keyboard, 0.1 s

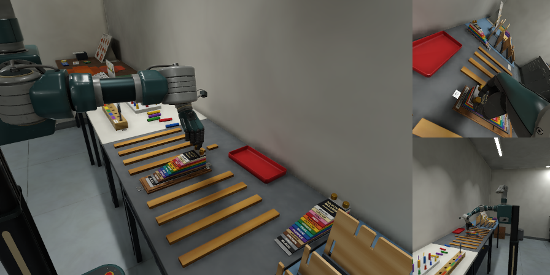R -38 497 862, 0 100 -1, 52 -1 -85, 9, tips 17 30 125, 15 63 125, 7 45 70, -10 42 61, -22 41 56. Base. Camera 598, 0 47 88, 100 0 0

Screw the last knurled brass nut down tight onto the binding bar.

> thumb -5 2 0 index 5 -2 0
